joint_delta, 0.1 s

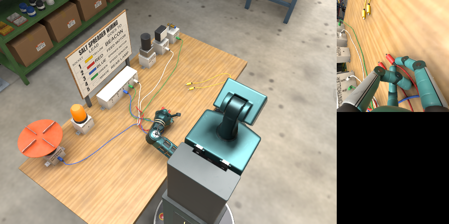R joints -91 9 104 -81 -78 -114, 279 400 18, 69 20 -69, -67 -19 -72, 23, tips 0 29 106, 13 7 152, -13 8 152. Torso joints 576. Base. Camera -439 -97 1320, 47 32 -83, 57 -82 0

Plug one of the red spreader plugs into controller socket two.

R501499495502501503503t500500500i502501501m499501501 B500500500
